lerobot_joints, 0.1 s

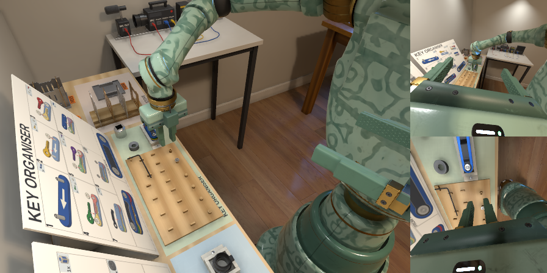R joints 70 65 -84 100 102 -89 -33, 438 -372 69, 0 0 -100, -99 -11 0, 23. L joints 23 28 -20 143 -120 65 -42, 341 17 354, 21 -97 -7, -97 -21 -12, 110. Torso joints 366. Base. Camera 613 134 577, -37 -63 -69, -87 50 1
{"right_j1.pos": 69.9, "right_j2.pos": 65.1, "right_j3.pos": -84.2, "right_j4.pos": 100.3, "right_j5.pos": 101.8, "right_j6.pos": -89.1, "right_j7.pos": -33.4, "right_grip.pos": 20, "left_j1.pos": 22.7, "left_j2.pos": 27.7, "left_j3.pos": -19.9, "left_j4.pos": 142.6, "left_j5.pos": -120.5, "left_j6.pos": 65.2, "left_j7.pos": -41.8, "left_grip.pos": 100, "t1.pos": 366.2, "forward.pos": 0.0, "left.pos": 0.0, "turn_left.pos": 0.0}

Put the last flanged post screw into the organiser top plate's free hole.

{"right_j1.pos": 68.8, "right_j2.pos": 64.3, "right_j3.pos": -83.3, "right_j4.pos": 101.5, "right_j5.pos": 101.1, "right_j6.pos": -89.7, "right_j7.pos": -48.3, "right_grip.pos": 20, "left_j1.pos": 22.7, "left_j2.pos": 27.7, "left_j3.pos": -19.9, "left_j4.pos": 142.6, "left_j5.pos": -120.5, "left_j6.pos": 65.2, "left_j7.pos": -41.9, "left_grip.pos": 100, "t1.pos": 366.3, "forward.pos": 0.0, "left.pos": 0.0, "turn_left.pos": 0.0}
